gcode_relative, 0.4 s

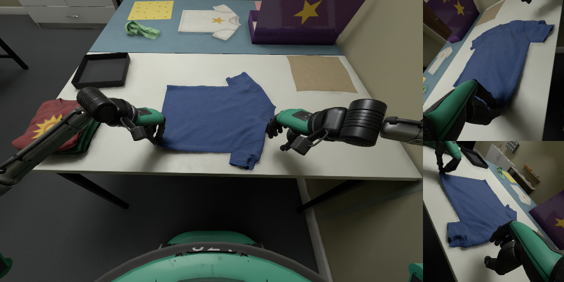R 398 -190 866, 2 1 -100, 89 45 2, 32, tips 15 24 124, 21 70 126, 4 70 125, -13 71 121, -27 72 109. L 434 174 818, -10 9 -99, -76 63 13, 0, tips 16 -38 125, 22 -50 125, 8 -48 126, -13 -47 122, -27 -49 110. Base. Head 0 51. Camera 122 0 1296, 54 0 -84, 0 -100 0

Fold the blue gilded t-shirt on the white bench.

T1 G91 G1 X-10.4 Y22.3 Z-8.2 A0.0 B-0.5 C-12.7 S31.6
